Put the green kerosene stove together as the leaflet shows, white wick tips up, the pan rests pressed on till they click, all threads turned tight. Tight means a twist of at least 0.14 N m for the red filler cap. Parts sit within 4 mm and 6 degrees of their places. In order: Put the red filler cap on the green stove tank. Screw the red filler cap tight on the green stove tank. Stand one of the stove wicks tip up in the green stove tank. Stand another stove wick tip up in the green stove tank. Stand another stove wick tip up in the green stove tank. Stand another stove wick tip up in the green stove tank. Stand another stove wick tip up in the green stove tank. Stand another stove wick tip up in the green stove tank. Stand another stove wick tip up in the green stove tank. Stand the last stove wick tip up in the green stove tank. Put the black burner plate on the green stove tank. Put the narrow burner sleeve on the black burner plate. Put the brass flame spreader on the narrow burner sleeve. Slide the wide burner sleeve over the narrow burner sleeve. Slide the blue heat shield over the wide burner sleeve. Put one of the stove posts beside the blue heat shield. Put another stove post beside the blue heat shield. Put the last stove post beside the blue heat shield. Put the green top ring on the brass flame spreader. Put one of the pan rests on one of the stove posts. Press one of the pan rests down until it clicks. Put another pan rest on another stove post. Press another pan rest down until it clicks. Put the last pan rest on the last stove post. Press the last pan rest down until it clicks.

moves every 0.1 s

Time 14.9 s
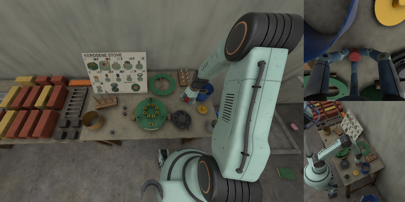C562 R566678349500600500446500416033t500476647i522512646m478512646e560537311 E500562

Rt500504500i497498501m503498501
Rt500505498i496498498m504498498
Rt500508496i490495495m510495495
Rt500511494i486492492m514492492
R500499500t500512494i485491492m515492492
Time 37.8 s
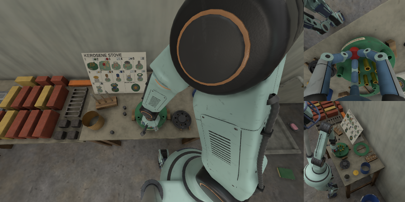C562 R497662297500600501453500588018t500485643i516508644m485510645e520516280 E500562

R500502500500553500500t500516491i474487483m526483481
R500502500500553501500
R500502500500553501500
R500502500500552500500
R500502500500552500500
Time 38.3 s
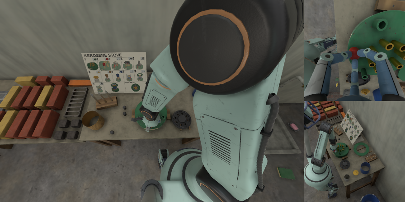C562 R497662297500600500547500589018t500485643i516507644m485510645e520516280 E500562

R500502500500552500500t500515491i475488483m525484482
R500502500500553500500
R500502500500553500500
R500502500500552500500
R500501500500552500500t500517491i474487482m526484481
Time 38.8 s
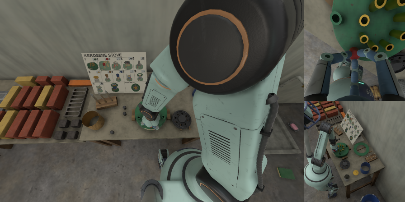C562 R497662297500600500598500521018t500485643i516507644m485510645e520516281 E500562

R499501500500550500500
R499501501500531500500t500511494i481491488m519488487
R500500501500511500500t500499500i495499497m504496497
R500498500t500490503i505505502m493502501
R499497500500496500500t500488504i507506503m491504502
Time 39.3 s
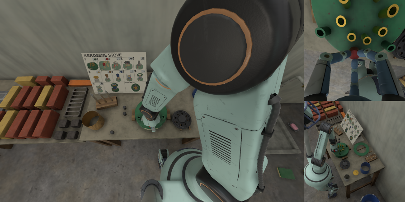C562 R497661297500600500597500474024t500480645i517509645m483510645e520516280 E500562

R499497500500478500500i508507503m490505502
R500499500500459500500t500496501i504503501m495503501
R500500500500449500500m499501500
R500500500500448500500
R500500500500448500500
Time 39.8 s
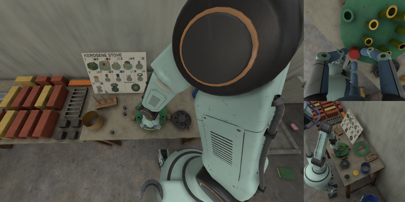C562 R497661297500600500586500551038t500473647i523513646m476514646e520515280 E500562

R501500500500448500500
R500500500500448500500
R500500500500448500500
R500500500500447500500
R500500500500449500500
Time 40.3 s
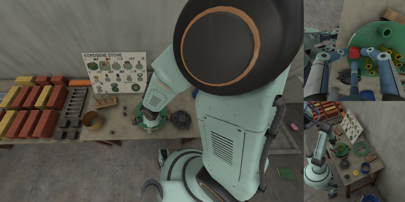C562 R497660297500600501505500600038t500473647i523513646m477514646e521515280 E500562

R500500500500448500500
R500501500500448499500
R500501500500448499500
R500500500500449500500
R500499500500448500500
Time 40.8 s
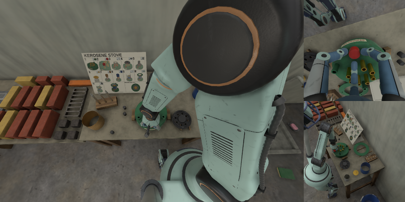C562 R497661297500600501421499561037t500473647i523513646m477513646e521515280 E500562

R501500500500448500500
R500500500500447500500
R500500501500448499500
R500500501500448499500
R500500500500448500500
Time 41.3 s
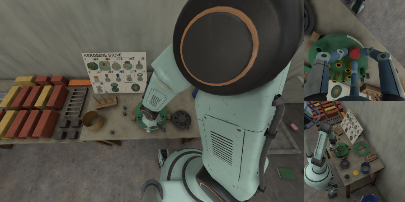C562 R497661297500600500405500468037t500473647i523513646m477513646e521515280 E500562

R500500500500447500500
R500500500500452500500
R500500500500470500500
hold
hold
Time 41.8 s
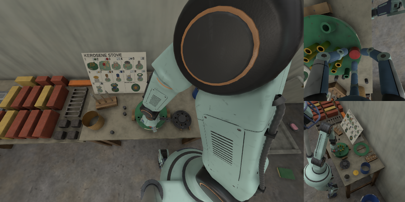C562 R497661297500600500438500422037t500473647i523513646m477513646e521515280 E500562

R500500500500500500500
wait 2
R499503500
R499505499
hold
R500501500t500505500i496497500m503498501
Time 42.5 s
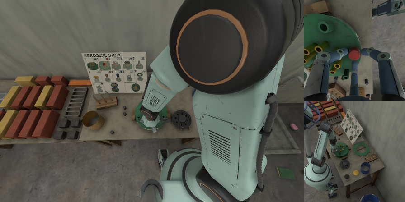C562 R497662297500600500437500422037t500473647i523513646m477513646e520516281 E500562

R500501500
Rt500505500m504498500
R500501500t500503499i496498499m504498498
R500501500500504500500t500512494i485491492m515491492
R500501500500523500500t500515493i481489490m518489490
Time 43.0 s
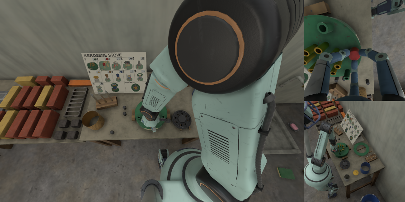C562 R497662297500600500432500427025t500479646i518510646m483510645e519517281 E500562

R500500500500544500500t500516492i479488488m519489489
R501500500500553500500t500513495i483491491m514492493
R501502500500555500500t500505498i490496495m507496497
R500502500500556500500m508495496
R500503500500556500500t500502500i492496497m506496497
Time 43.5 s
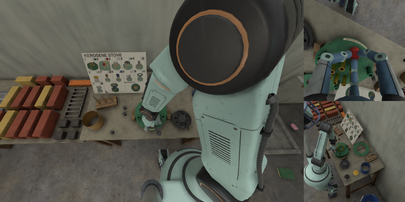C562 R497662297500600501401500516018t500484643i516508645m485509644e520516280 E500562

R500503500500556501500t500498501i497499499m502499499
R500503500500556501500
R500503499500557501500
R500503500500553500500
R500503500500534500500t500496502i498502500m499498500
